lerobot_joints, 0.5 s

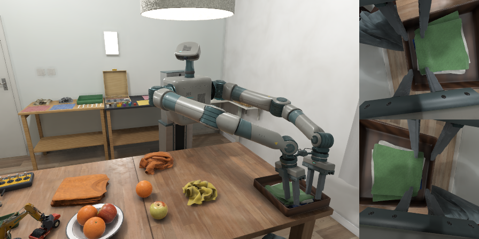R joints 89 -6 -115 42 103 -61 -29, 798 70 56, 19 9 -98, 95 -25 17, 41. L joints 84 20 -98 46 99 -67 -80, 829 188 55, 13 -18 -98, -96 24 -17, 42. Torso joints 664. Base. Camera 1240 -803 712, -81 50 -32, 52 85 0
{"right_j1.pos": 88.6, "right_j2.pos": -6.2, "right_j3.pos": -115.3, "right_j4.pos": 41.8, "right_j5.pos": 103.3, "right_j6.pos": -60.5, "right_j7.pos": -28.9, "right_grip.pos": 32, "left_j1.pos": 83.6, "left_j2.pos": 19.6, "left_j3.pos": -98.0, "left_j4.pos": 46.3, "left_j5.pos": 98.7, "left_j6.pos": -67.2, "left_j7.pos": -79.9, "left_grip.pos": 33, "t1.pos": 663.7, "forward.pos": 0.0, "left.pos": 0.0, "turn_left.pos": 0.0}

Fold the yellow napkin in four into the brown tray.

{"right_j1.pos": 94.2, "right_j2.pos": -0.2, "right_j3.pos": -113.1, "right_j4.pos": 53.8, "right_j5.pos": 105.7, "right_j6.pos": -61.1, "right_j7.pos": -24.7, "right_grip.pos": 57, "left_j1.pos": 87.0, "left_j2.pos": 23.0, "left_j3.pos": -95.7, "left_j4.pos": 50.1, "left_j5.pos": 101.6, "left_j6.pos": -74.0, "left_j7.pos": -79.7, "left_grip.pos": 57, "t1.pos": 662.9, "forward.pos": -0.2, "left.pos": 0.1, "turn_left.pos": 0.0}
